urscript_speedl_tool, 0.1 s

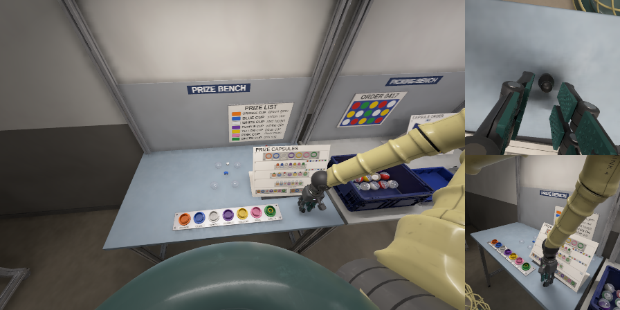R 388 788 389, 0 100 -1, -100 0 8, 31. Base. Camera 826, 0 71 70, 100 0 0

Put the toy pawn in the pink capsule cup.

speedl(in_tool([0.000, 0.000, 0.000, -0.01, 0.02, -0.01]), a=5)
rq_move(230)
set_base([0.000, 0.000, 0.00])
